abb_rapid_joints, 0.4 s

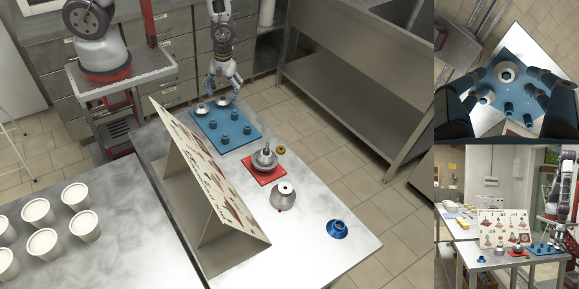R joints -62 38 133 1 8 19, 371 348 930, 0 1 -100, 74 67 1, 67, tips 19 -41 143, 18 42 144, -18 41 144, -18 -41 143. Torso joints 559. Base. Camera 1150 -108 1657, -58 32 -75, 49 87 -1
MoveAbsJ [-61.8,38.5,132.8,0.7,8.0,19.2], vmax, fine, tool0;
g_MoveTo 66.9;
Set_thumb [18.7,-41.3,143.2];
Set_index [18.4,41.6,143.5];
Set_middle [-18.4,41.2,143.6];
Set_ring [-18.4,-41.1,143.3];
Set_torso [558.9];
Set_base [0.0,0.0,0.0];

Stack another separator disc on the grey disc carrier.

MoveAbsJ [-61.6,44.3,131.5,2.1,4.1,17.6], vmax, fine, tool0;
g_MoveTo 52.1;
Set_thumb [18.7,-35.0,135.0];
Set_index [18.4,32.4,131.2];
Set_middle [-18.4,33.0,131.2];
Set_ring [-18.4,-32.9,130.9];
Set_base [0.0,-0.1,0.0];
